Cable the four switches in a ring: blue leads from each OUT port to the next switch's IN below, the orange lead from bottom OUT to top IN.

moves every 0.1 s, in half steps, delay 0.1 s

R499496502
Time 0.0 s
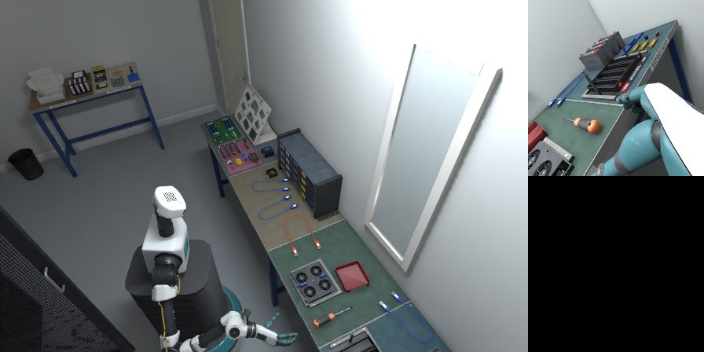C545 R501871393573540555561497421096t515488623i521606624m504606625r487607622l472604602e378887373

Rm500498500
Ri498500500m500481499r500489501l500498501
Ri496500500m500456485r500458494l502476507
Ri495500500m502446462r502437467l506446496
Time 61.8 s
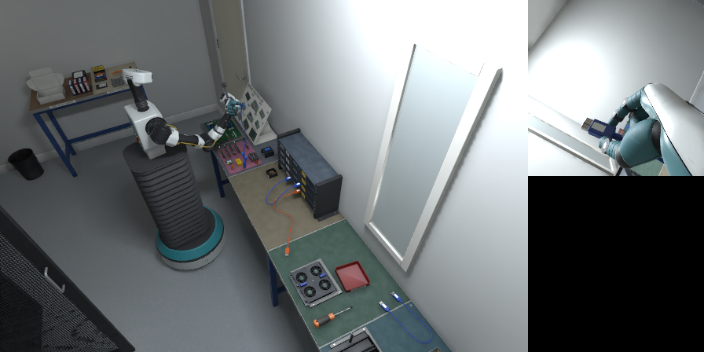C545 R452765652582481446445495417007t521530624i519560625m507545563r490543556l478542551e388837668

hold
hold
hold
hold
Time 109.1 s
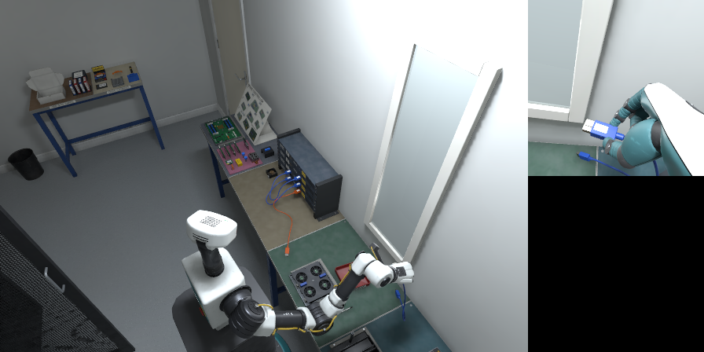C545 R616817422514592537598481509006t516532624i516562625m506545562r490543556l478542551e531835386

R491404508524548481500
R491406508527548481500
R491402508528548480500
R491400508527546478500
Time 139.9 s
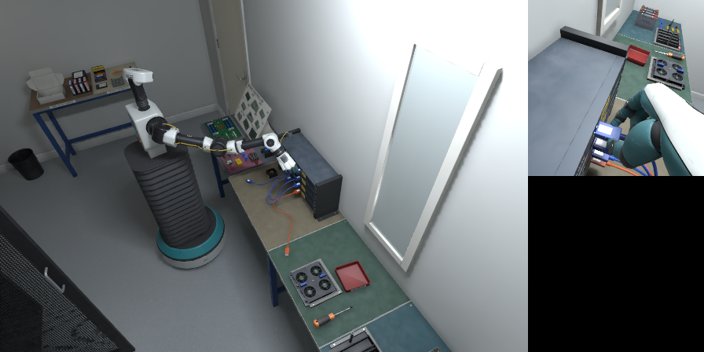C545 R525831589540590517540500408005t510533623i515562625m506545562r490543556l478542551e418806620

R489498501
R489498501
hold
R493496502500500500500
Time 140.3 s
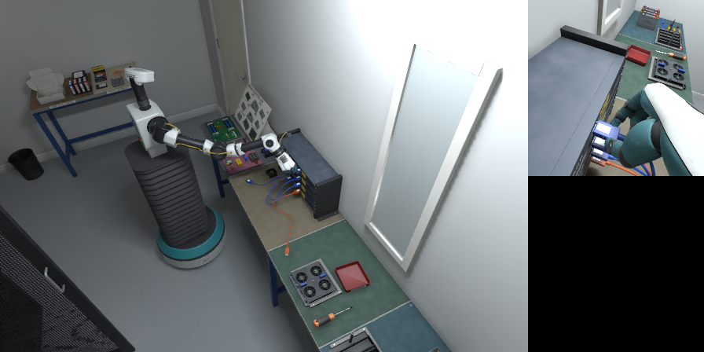C545 R524832589540590517540500409006t513533624i516562625m506545562r490543556l478542551e417810617

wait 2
Rt502523491i504475490
Rt500508498i501491498
Rt500499500i500501500
Rt500497500i500503500
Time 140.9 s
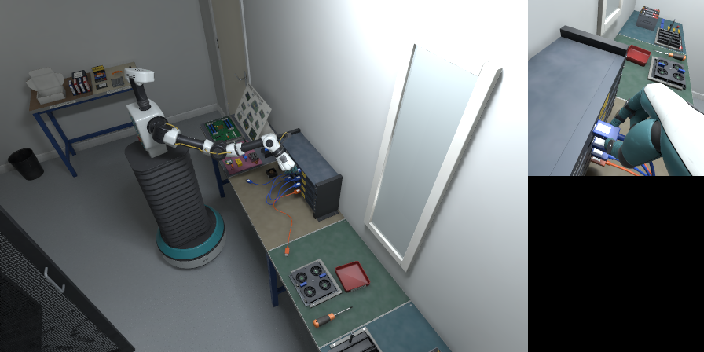C545 R524832589540590517540499408007t513532624i515563626m506545562r490543556l478542551e417810617

Rt500495500i500504500
Rt501491500i500507499m500499505r500498504l500498504
Rt502494500i500505499m500499506l500499503
Ri500503500m500500506r500498507l501498506
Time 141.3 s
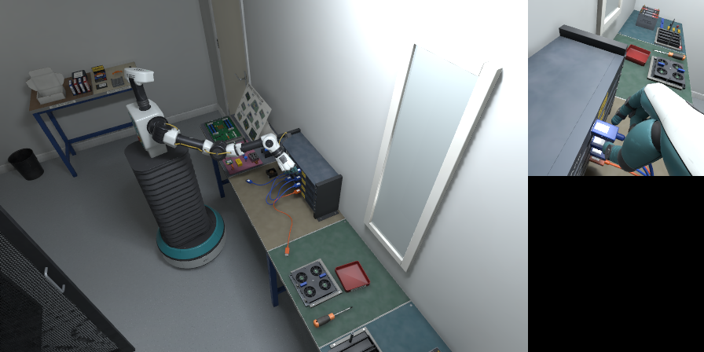C545 R524832589540590517540500408015t513526624i516568625m506545564r490543557l478541551e417810617

Rm500500506r500500504l501500503
Rm500500505r500500504l500500503
R494496500m500500502l500500502
Rt500500501m500500502r500500502
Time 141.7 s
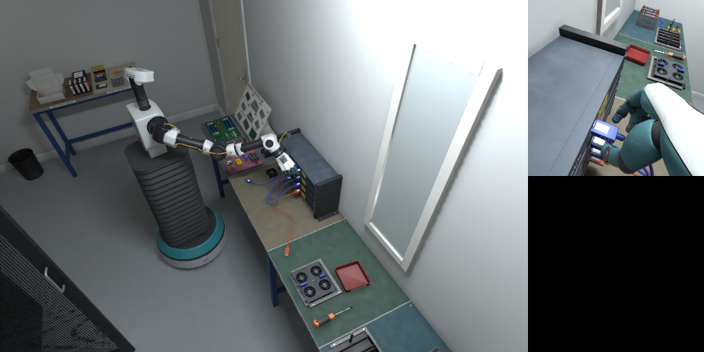C545 R524832589540590517540500408019t515523624i516571625m506544572r490541564l478540557e417810617

Ri499499500
Rr500499501l500500501
Rm500500501r500499501
hold
R494494500l501499501
hold
R494496500
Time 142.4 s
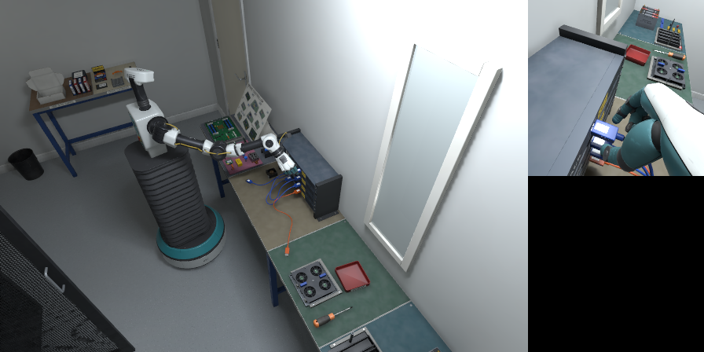C545 R524832589540590517540500408019t515523625i515571626m506543574r490540566l479539560e417811617

hold
hold
R483474498
R469454499500498500500
R452442519497488503500
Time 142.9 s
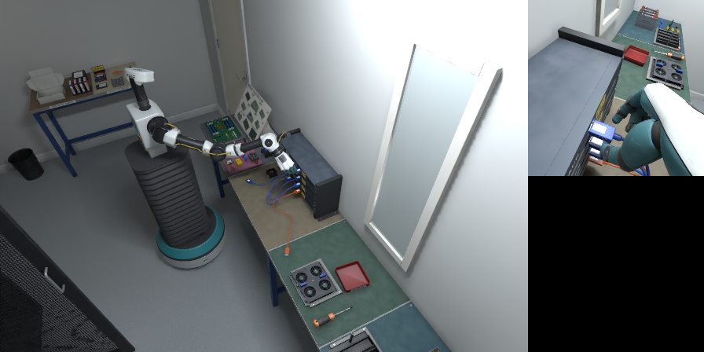C545 R523830589540590517540500408019t515523625i515571626m506543574r490540566l479539560e416811616

R439442545493474508500
R436456558483460507500
R437474559473448503500t500499500i500501500
R444490552469440499500
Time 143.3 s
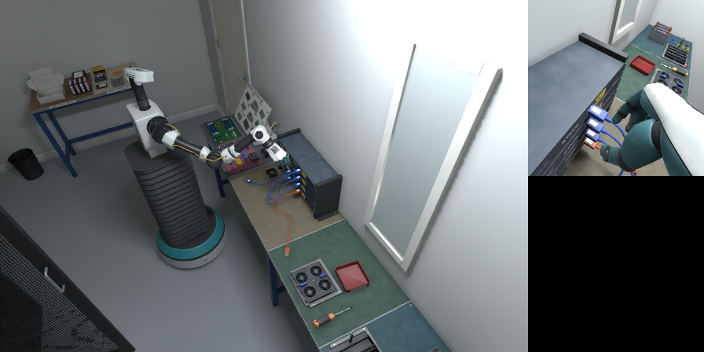C545 R510819597533593517559493419019t515523625i515571626m506543574r490540566l479539560e411819609

R450496544466438497500
R452500543467438498500i500499500
R450500544470438500500
R449502546470438503500
